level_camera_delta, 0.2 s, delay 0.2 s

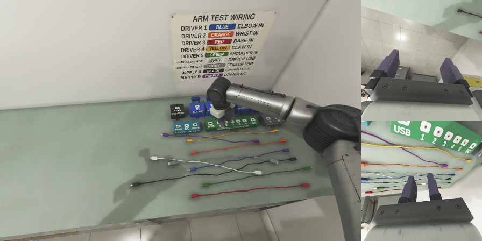R 200 506 392, 34 94 -10, 79 -22 57, 27. L -386 252 10, 0 100 0, 98 0 17, 94. Base. Head -10 52. Camera 1470, 0 79 62, 100 0 0

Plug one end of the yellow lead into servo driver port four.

R582519503481450468500 L500500500 B500500500 E500500
